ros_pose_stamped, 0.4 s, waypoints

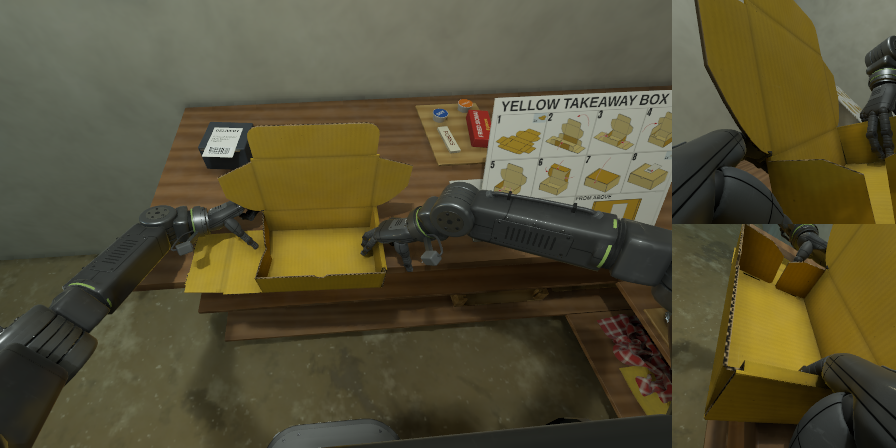R 449 -140 847, -12 -1 -99, 56 83 -7, 81, tips 12 -11 103, 20 89 104, 4 90 106, -8 34 55, -18 33 50. L 545 116 859, -12 -76 -64, -56 58 -58, 81, tips 18 8 104, 20 -91 104, 5 -90 106, -8 -33 56, -17 -32 51. Base. Head -5 53. Camera 119 -8 1420, 60 -5 -80, -8 -100 0
right_pose: {position: {x: 0.4493, y: -0.1396, z: 0.8473}, orientation: {x: -0.294, y: -0.954, z: 0.020, w: 0.056}}
right_gripper: {position: 0.0806}
right_thumb: {thumb_x: 0.0122, thumb_y: -0.0106, thumb_z: 0.1032}
right_index: {index_x: 0.0201, index_y: 0.0889, index_z: 0.1044}
right_middle: {middle_x: 0.0042, middle_y: 0.0896, middle_z: 0.1057}
right_ring: {ring_x: -0.0082, ring_y: 0.0336, ring_z: 0.0555}
right_little: {little_x: -0.0179, little_y: 0.0325, little_z: 0.0504}
left_pose: {position: {x: 0.5447, y: 0.1155, z: 0.8591}, orientation: {x: 0.245, y: -0.872, z: 0.385, w: 0.178}}
left_gripper: {position: 0.0806}
left_thumb: {thumb_x: 0.0178, thumb_y: 0.0077, thumb_z: 0.1042}
left_index: {index_x: 0.0204, index_y: -0.0908, index_z: 0.1036}
left_middle: {middle_x: 0.0052, middle_y: -0.0898, middle_z: 0.1057}
left_ring: {ring_x: -0.0078, ring_y: -0.0335, ring_z: 0.0557}
left_little: {little_x: -0.0174, little_y: -0.0325, little_z: 0.0505}
base: {forward: 0.0000, left: 0.0000, turn_left: 0.000}
head: {pan: -0.081, tilt: 0.931}

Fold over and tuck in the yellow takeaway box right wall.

right_pose: {position: {x: 0.4466, y: -0.1391, z: 0.8324}, orientation: {x: -0.289, y: -0.954, z: 0.030, w: 0.079}}
right_thumb: {thumb_x: 0.0124, thumb_y: -0.0101, thumb_z: 0.1032}
right_index: {index_x: 0.0198, index_y: 0.0885, index_z: 0.1044}
right_middle: {middle_x: 0.0026, middle_y: 0.0847, middle_z: 0.1070}
right_ring: {ring_x: -0.0084, ring_y: 0.0353, ring_z: 0.0578}
right_little: {little_x: -0.0170, little_y: 0.0328, little_z: 0.0505}
left_pose: {position: {x: 0.5439, y: 0.1150, z: 0.8502}, orientation: {x: 0.231, y: -0.875, z: 0.391, w: 0.166}}
left_gripper: {position: 0.0805}
left_thumb: {thumb_x: -0.0055, thumb_y: 0.0187, thumb_z: 0.0952}
left_index: {index_x: 0.0247, index_y: -0.0909, index_z: 0.1026}
left_middle: {middle_x: 0.0052, middle_y: -0.0906, middle_z: 0.1055}
left_ring: {ring_x: -0.0078, ring_y: -0.0335, ring_z: 0.0556}
left_little: {little_x: -0.0172, little_y: -0.0325, little_z: 0.0504}
